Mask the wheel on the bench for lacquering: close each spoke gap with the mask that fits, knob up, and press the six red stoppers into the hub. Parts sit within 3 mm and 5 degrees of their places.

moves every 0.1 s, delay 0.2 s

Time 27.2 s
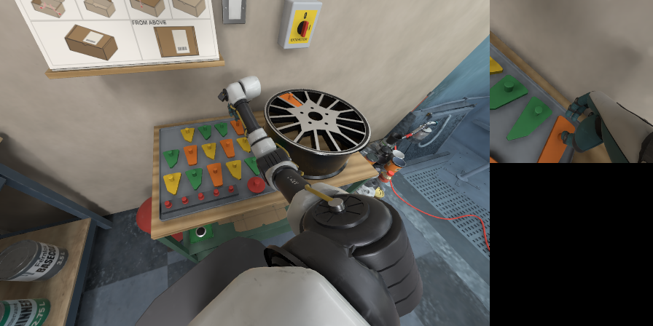C553 R493625415500600500459500591026t515526625i524568626m506568625r490540566l479539560e527600320 E460549

hold
R501498499
R501498500
hold
R500498499
hold
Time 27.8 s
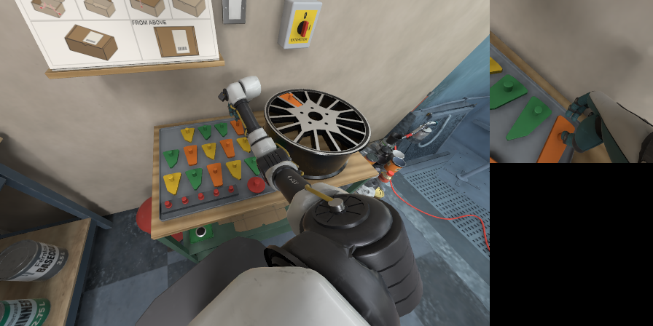C553 R493625415500600500459500591026t515526625i524568626m506568625r490540566l479539560e527600320 E460549

hold
R502498497500502500500
R504498495500505500500
R507498493500509500500
R509498492500511500500
R508498493500510500500
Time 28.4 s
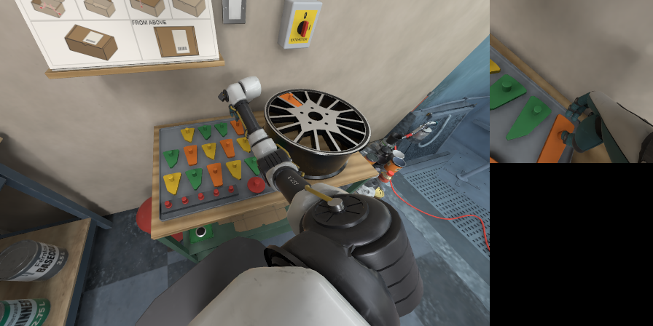C553 R494625414500600500464500593026t515526625i524568626m506568625r490540566l479539560e529601319 E460549

R505498495500508500500
R503498496
hold
hold
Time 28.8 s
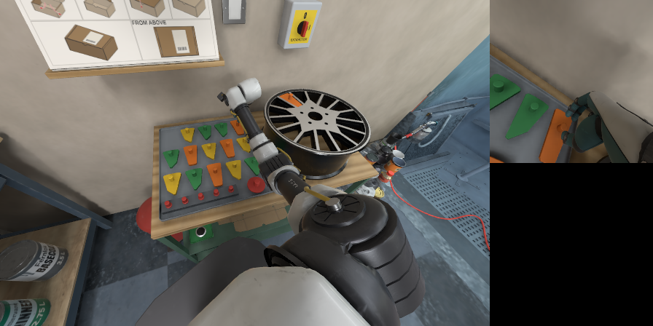C553 R497625412500600500475500597026t515526625i524568626m506568625r490540566l479539560e530603318 E460549

hold
R499507499t500506500i499494500m500495500
R499515500
R499520499i500494500m500495500
R500515499t500505500i500494500m500495500
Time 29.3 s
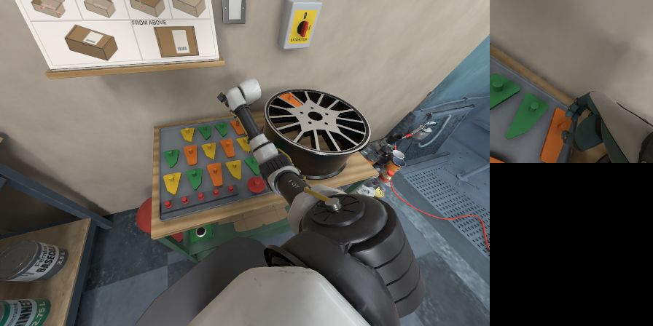C553 R497627412500600500475500597021t515529625i524565626m506565625r490540566l479539560e530604318 E460549

R501509498t500505500i500494500m500495500
R501503499t500505500i500494500m500495500
R500500499t500502499i500498499m500499499
Rt501507497i499497498m500498498r500500499l500501499
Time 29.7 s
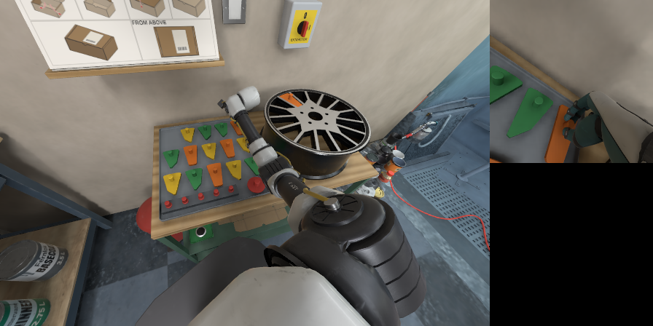C553 R497633412500600500475500597011t515534625i524558626m506560626r490540566l479539560e530605316 E460549

Rt501511496i499496498m500496498r500500497l500500498
Rt501513496i499494498m500495498l501500497
Rr500500497l501500497
Rl501500498
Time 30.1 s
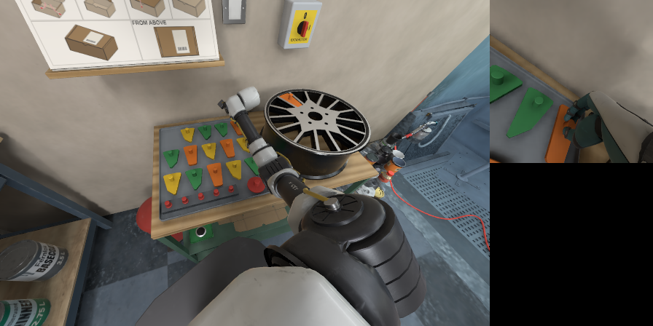C553 R497633412500600500475500597009t515535624i524557625m506560625r490540564l479539558e530605316 E460549

hold
Rl501499499
hold
Ri498495498l501499499
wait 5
R500488498
R501477500
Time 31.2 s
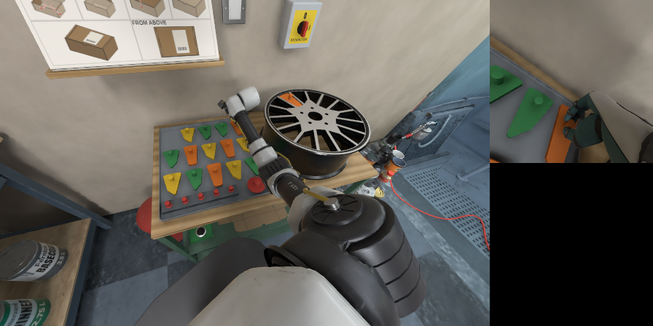C553 R497633412500600500475500597009t515535624i523557625m506560625r490540562l480538555e530605316 E460549

R507466508500497500500
R514463516500494500500
R521456524500491500500
R524448526500490500500
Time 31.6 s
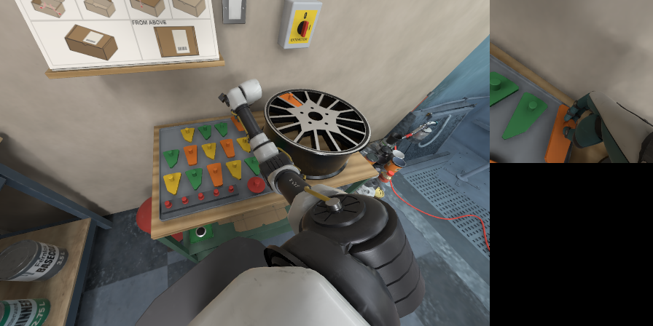C553 R498625414500600500472500596009t515535624i523558625m506560625r490540562l480538555e530603318 E460549

R523439521500492500500
R520433512500494500500
R518431502
R518429495
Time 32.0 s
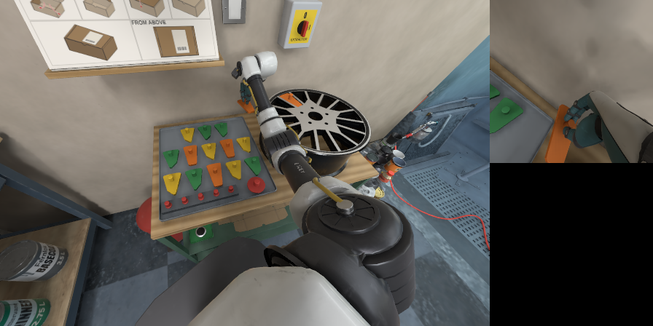C553 R508602424500600499461501592009t515535624i523558625m506560625r490540562l480538555e531584330 E460549

R520431488501501500500
R523433483501504500500
R530438479500508500500
R537445476499511500500
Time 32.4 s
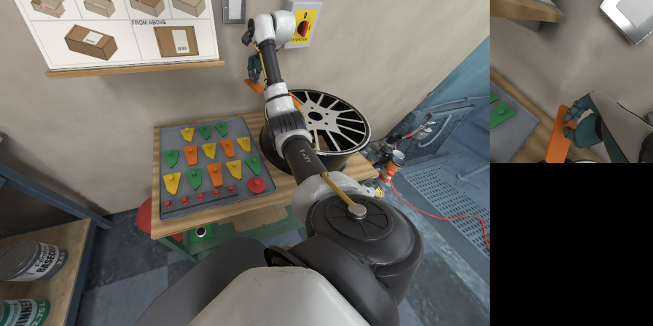C553 R516576421500600500462500592009t515535624i523558625m506560625r490540562l480538555e533573334 E460549

R547459477499514500500
R556472479500517500500
R562490486500520500500
R564502492500521500500
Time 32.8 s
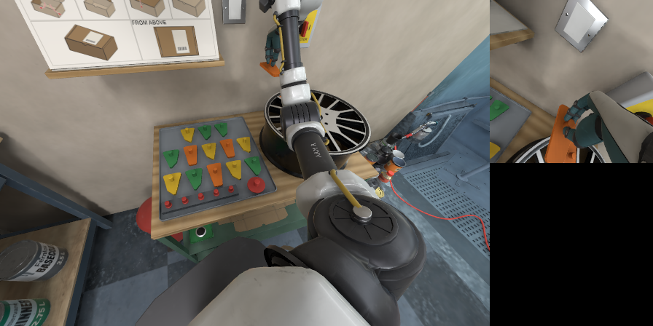C553 R533559413500600500479500598009t515535624i523558625m506560625r490540562l480538555e544568335 E460549

R562513499499521500500
R561518503500522499500
R560522506500522499500
R559524508500522499500
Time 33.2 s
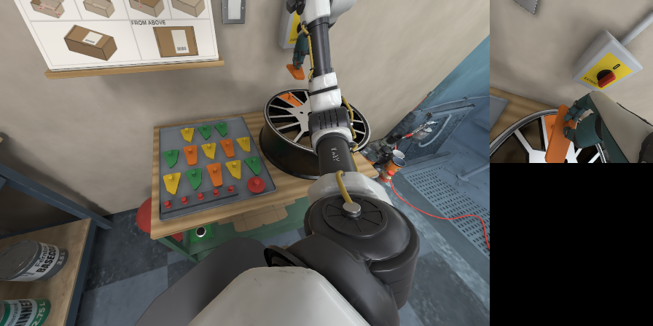C553 R557563413500600499508501600009t515535624i523558625m506560625r490540562l480538555e563569330 E460549

R558526509500522500500
R557528510500523500500
R555529509501523500500
R552529507501522499500
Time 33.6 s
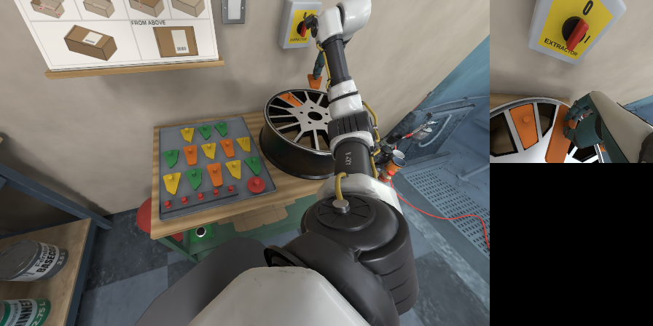C553 R577572416500600499533501594009t515535624i523558625m506560625r490540562l480538555e571568326 E460549

R545528504500520499500
R535526501500516499500
R519524499500510499500
R507521498
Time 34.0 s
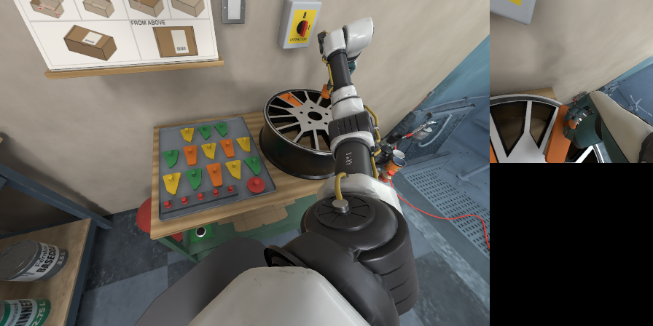C553 R597584420499600499559501581009t515535624i523558625m506560625r490540562l480538555e572568326 E460549

R500512497
hold
R499498497
hold
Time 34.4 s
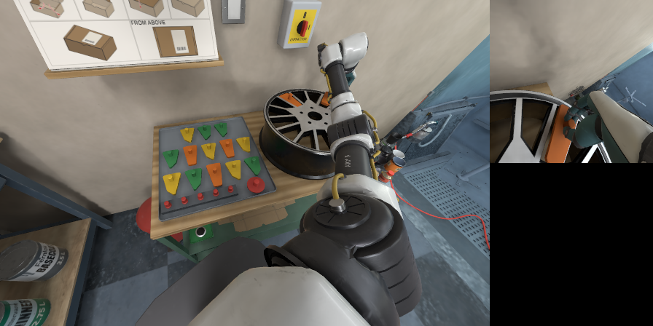C553 R600592420500600499563501577009t515535624i523558625m506560625r490540562l480538555e572570325 E460549

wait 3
R499498496
hold
hold
R500497497
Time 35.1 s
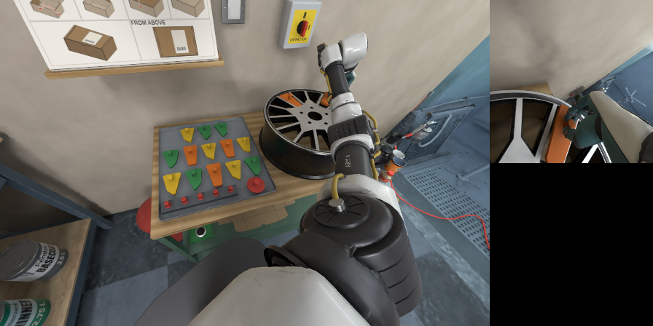C553 R600592420500600499563500578009t515535624i523558625m506560625r490540562l480538555e573570324 E460549

hold
hold
R499499497
R499501497
R499502497
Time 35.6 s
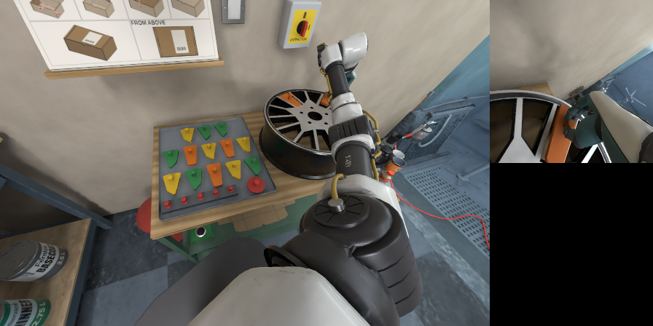C553 R600592420500600499563500578009t515535624i523558625m506560625r490540562l480538555e573570324 E460549

R500502497
R500502497
R500501497
R500501497
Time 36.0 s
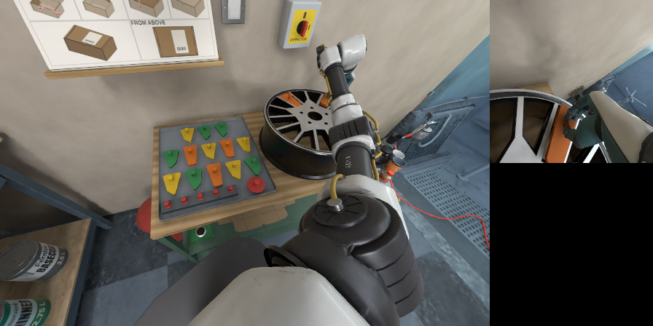C553 R600593420500600499563501578009t515535624i523558625m506560625r490540562l480538555e573571324 E460549

R499502497
R499505497
R499506497
R500503497
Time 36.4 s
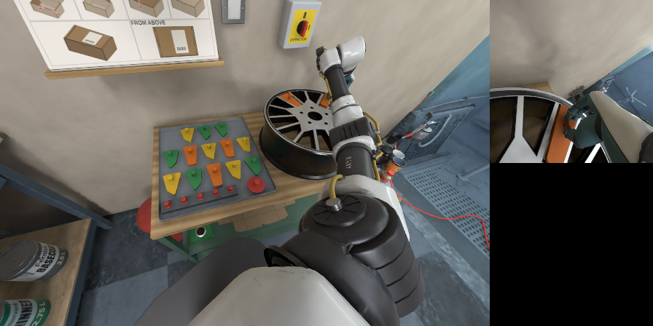C553 R600594420500600499563500578009t515535624i523558625m506560625r490540562l480538555e574571323 E460549

hold
hold
hold
Rt500506498i499497499m500498499l499500500
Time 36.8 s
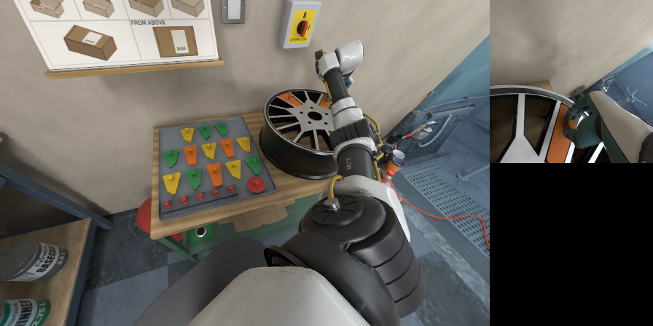C553 R600597420500600499563500577009t515535624i523558625m506560625r490540562l480538555e575572323 E460549

Rt500499500i500499500m500499500l500500499
Rt500498500i500502500m500502500l501500500
Rt500496500i500504500m500504500l501500500
Rt500493500i500509500m500508500r500500501l500500501
Ri500509500m500506500r500500502l500500501
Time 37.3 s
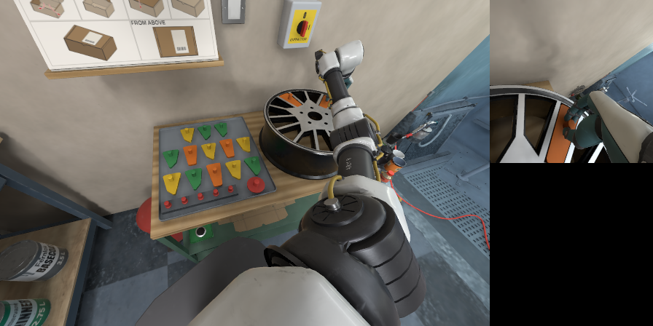C553 R600597420500600499563500578012t515533624i524558625m506561625r490540562l479538555e575572323 E460549

Ri500505500m500503500l500500502
Rr500500502
Rr500500502
Rl500500501
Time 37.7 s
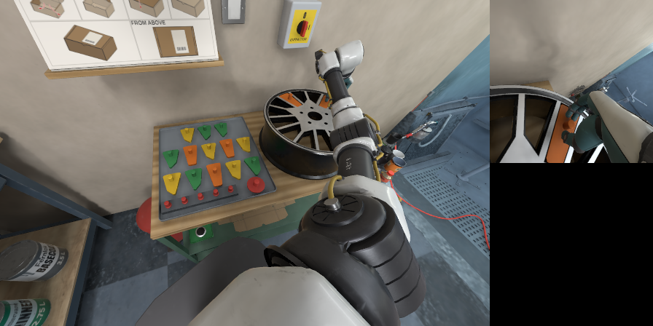C553 R600596420500600499563500578026t515526624i524567625m506568625r490540564l479538557e575572323 E460549

R500492497
R500482497l500501501
R495470497501501500500
R486461497501503500500l500501501
R473457495500505500500
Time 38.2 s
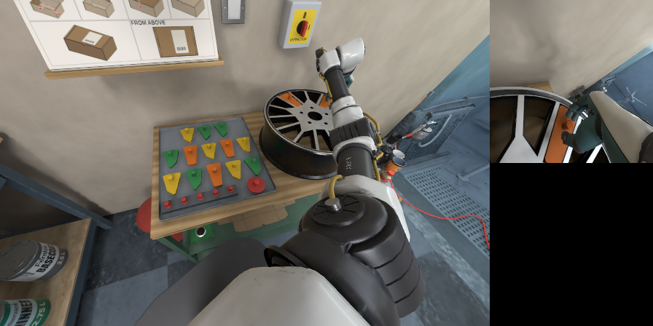C553 R600594420500600499563500578027t515526624i524567625m506568625r491540565l479538558e574571323 E460549

R459456492500507500500l500500501
R446461489500508500500l500500501
R439468487500508500500
R435478488499506500500
